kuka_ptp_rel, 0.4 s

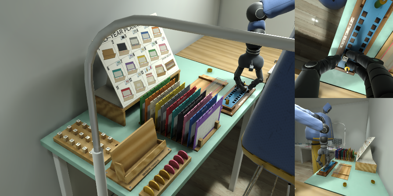R joints 92 81 -121 127 -68 -20 109, 451 -517 57, 1 -6 -100, 91 41 -1, 14, tips 0 -19 176, 15 16 177, -15 19 178. Torso joints 821. Base. Camera -74 765 856, 56 -61 -56, -74 -67 0

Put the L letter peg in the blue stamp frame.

PTP_REL {A1 1.54, A2 0.50, A3 1.85, A4 1.69, A5 -3.15, A6 1.49, A7 -0.68}
GRIP(19.5)
SET_thumb({thumb_x 0.0, thumb_y -2.7, thumb_z 0.0})
SET_index({index_x 0.0, index_y 2.2, index_z 0.2})
SET_middle({middle_x 0.0, middle_y 1.5, middle_z 0.0})
